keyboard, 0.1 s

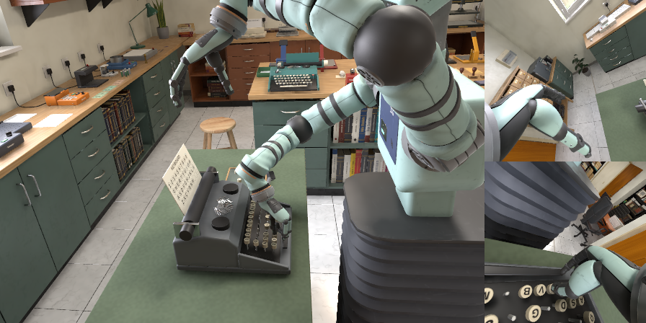R 60 681 859, -5 100 5, 68 7 -73, 11, tips 13 22 105, 13 56 105, 5 37 62. L -83 202 662, 0 100 0, 92 0 39, 81, tips 13 10 103, 18 -89 104, 3 -90 105. Base. Camera 746, -3 46 89, 100 7 0

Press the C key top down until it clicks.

R> f4 x1
